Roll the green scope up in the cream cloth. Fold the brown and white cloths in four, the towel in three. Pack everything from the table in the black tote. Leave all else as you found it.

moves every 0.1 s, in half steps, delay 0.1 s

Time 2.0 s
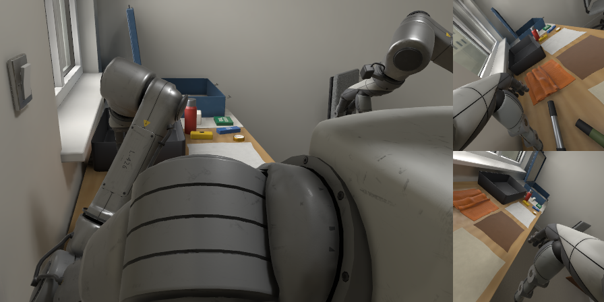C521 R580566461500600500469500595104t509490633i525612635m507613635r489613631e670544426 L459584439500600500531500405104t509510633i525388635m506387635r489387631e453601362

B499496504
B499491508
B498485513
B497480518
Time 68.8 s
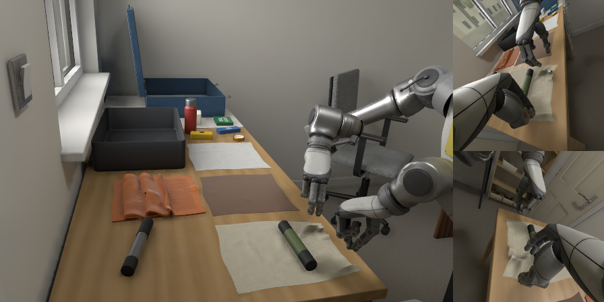C521 R570620473500600499466500406050t513518635i526583636m507584635r489544571e596603576 L580620428500600500579500438000t518456631i518445635m507452568r489454560e657618368

R497486506500534500500 L498492500500470500500m500499502r500500502
R496488504500534500500 L498492498500470500500t501492498i501509497m500500504r500501504
R496488504500532500500 L500492498498470500500t505476490i505525487m500501504
R498490504502532500500 L500492498498470500500t508465481i508536476m500500501
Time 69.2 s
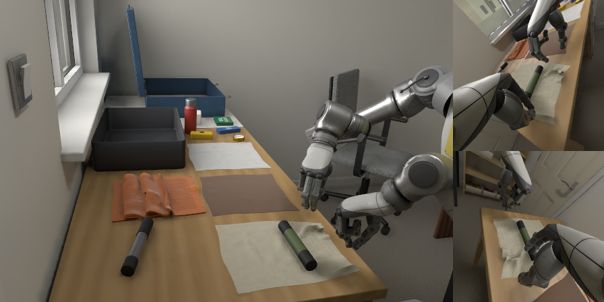C521 R569617473500600499445499417050t513518635i526583636m507584635r489544571e597605574 L579618427500600501590500457000t518457631i519445635m507452570r489454562e656621372

R498492504502534500500 L500492500498470502500t506474486i507527483m500500497r500499497
R498492502500534502500 L498492498500470502500t504482491i505519490r500499497
R498492502500534502500 L498490498500470500500t502491496i503511495m500500497
R496494504500532500500 L498490498500470500500t500501499i502503499m500499497r500499498
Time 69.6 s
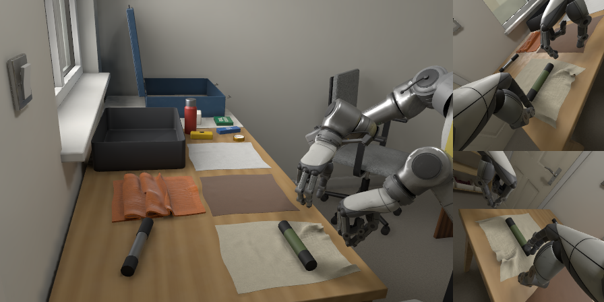C521 R568616474499600499426499433050t513518635i526583636m507584635r489544571e597608569 L579617427499600500597501477000t518454630i518445635m507452568r489454560e654622376

R496496504502532500500 L500492498498470500500t499506501i501497502r500499498
R498496502502530500500 L500492500498474500500m500500501r500500501
R498496500500528500500 L500494500500476500500m500501504r500502504
R498498502500522500500 L500494500500482500500t503485494i503518491m500501506r500502505
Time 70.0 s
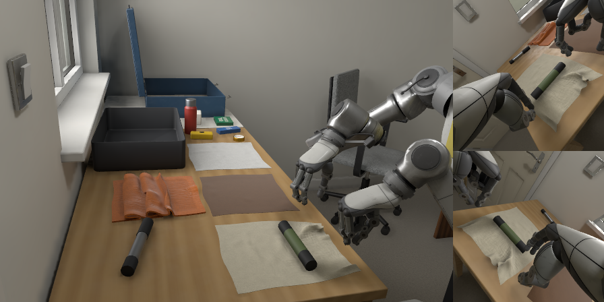C521 R567615475500600499413499451050t513518635i526583636m507584635r489544571e596610564 L578615426500600500600500497000t517459631i519442637m507452567r489453560e651623380

R500498502502516500500 L500496500500486500500t506469486i506533480m500500503r500501502
R500498500502510500500 L500496500498492500500t507466481i502533476m500499500r500500499
Lt505477488i498522487m500500497r500499497
Lt503485493i503519490m500500497
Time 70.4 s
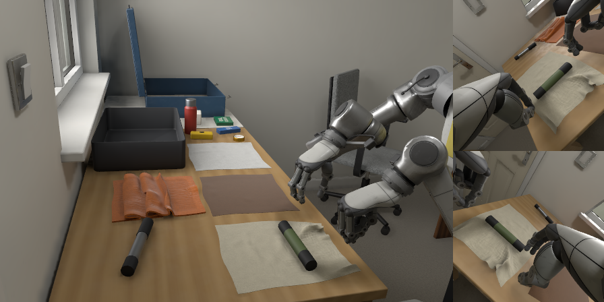C521 R566615475500600500408500460050t513518635i526583636m507584635r489544571e596611560 L578615426500600500600500506000t518453629i520445634m507452571r489455562e650624382

Lt501494496i503512495m500500497r500499497
Lt500500498i502500500m500499497
Lt500503499i501497502m500500499
Lt497517504i498485504m499504513
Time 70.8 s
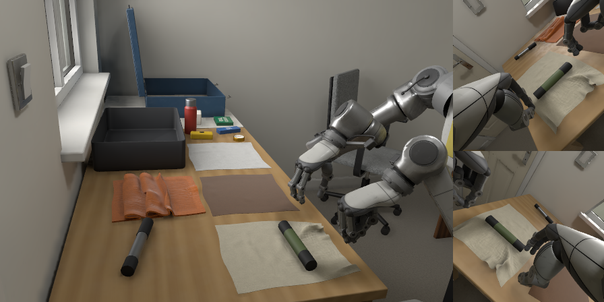C521 R566615475500600500408500460050t513518635i526583636m507584635r489544571e596611560 L578615426500600499600500506000t518455629i521444635m507451566r489453559e649623382

Lt493538506i501465503m498493546r500501504
Lt492547504i505453499m499455564r500504507
Lt493541499i506458495m500439550r500503510
Lm502453519r500501509
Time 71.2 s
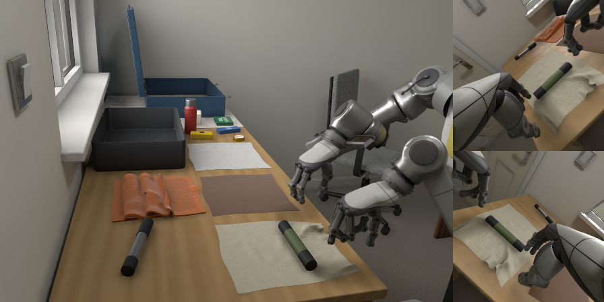C521 R566615475500600500408500460050t513518635i526583636m507584635r489544571e596611560 L578615426500600499600500506068t511498635i523400638m505428628r489456564e649623382

Li502492497m501479501
Lt500502500m501488499
hold
Rt500502500i500499500m500498500 Lt500496501i500497499m500501500
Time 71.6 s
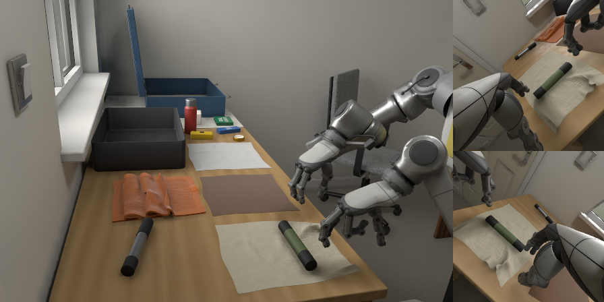C521 R566615475500600500408500460050t513518635i526583636m507584635r489544571e596611560 L578615426500600499600500506104t508513632i526390635m507390635r489456572e649623382

R502500500 L502500500500498500500t501494501i500501500
R502502500500502500500 L502504502t501493501i500502500
R504506498500504500500i500499500 L501508506502496500500t501493501i500505500m500505500
R504510498500506500500 L499510508502496500500t501494500i500504499m500505500
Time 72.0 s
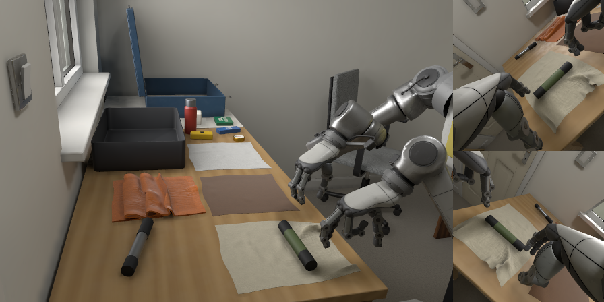C521 R566615475500600500408500461047t513519635i526583636m507582635r489544571e596611560 L578616426500600499600500507095t509506633i525395637m507393635r489456572e650624383

R502512498500506502500 L499512510500496500500t501495500i500502498m500505500
R502512498500506502500 L499514508500496502500t501495500i500502498m500505500
R502512498500506500500 L499514508500494502500t501494500i500504499m500505500
R502514496500506500500 L499514508t501494500m500505500
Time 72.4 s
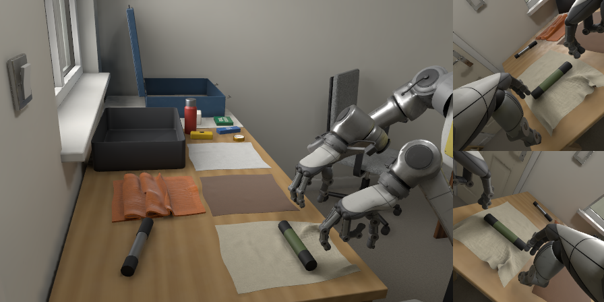C521 R566618474499600500406499465046t513520635i526582636m507582635r489544571e597613559 L578618428500600500599500510082t511499634i525400636m507400635r489456572e650625384

R502516496500506500500 L499514508500496500500t501492500i500506500m500507500
R502516498500506500500 L499516506i501507500
R502516498500504500500 L499516506500498500500t501493501i501509500m500507500
R502516498 L499516506i500510500
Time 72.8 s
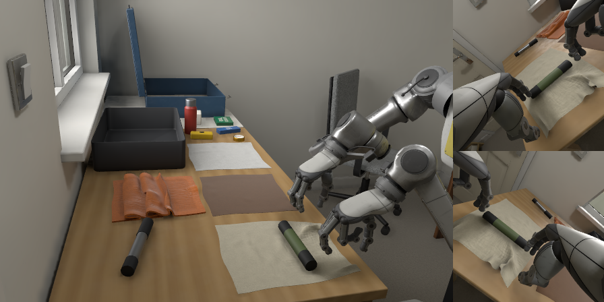C521 R566622474500600500405500469046t513520635i526582636m507582635r489544571e599615558 L577622430500600500599500513066t512490634i526408636m507408635r489456572e652626386

R502516498 L502516504t501496500i500504500m500505500
R502516500 L502516502t501497500i500504500m500505500
R502516500 L500516502t501497500m500505500
R502516500 L500516504t501496500i500503500m500504500
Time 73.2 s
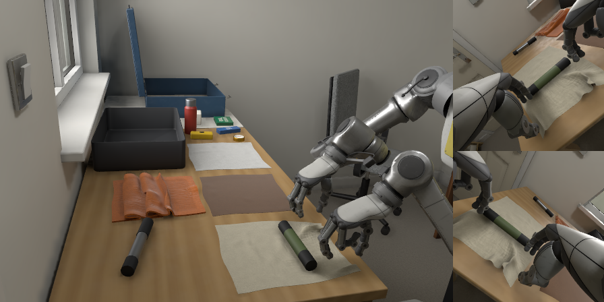C521 R567625474500600500405500469046t513520635i526582636m507582635r489544571e600616559 L577625430500600500599500513053t513485634i526416636m507415635r489456572e653628386

R502516500 L500516504t500500499i500501500m500501500
R502516500 L500514504t500492499i499505499m500504499r500500499
R502516498 L502514502t500499500i500501500m500501500
R502516498 L502516500t500498500i500502500m500501500
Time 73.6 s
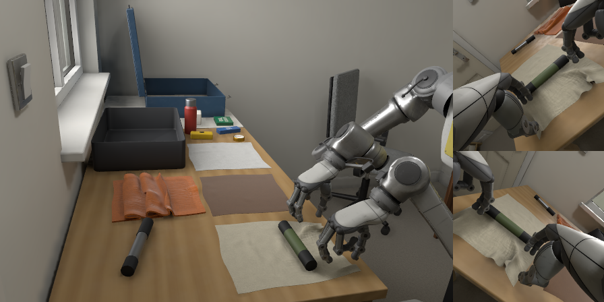C521 R567629473500600500405500469046t513520635i526582636m507582635r489544571e602618560 L576629431500600500599500513044t514480634i525420635m507419635r489456571e655629386

R502514500 L500516500i500499500
R502512500 L500514500i500499500r500500501
R502510500 L502510500
R502508500 L502506500
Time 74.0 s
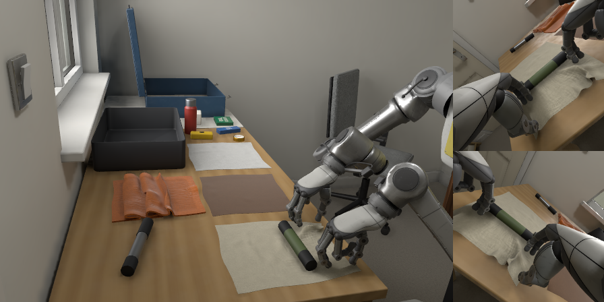C521 R567632473500600500405500469046t513520635i526582636m507582635r489544571e604619560 L576632431500600500599500513044t514480634i525419635m507419635r489456571e657630386

R502504500
hold
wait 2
R502500500 L502500500
R502502500 L502502500
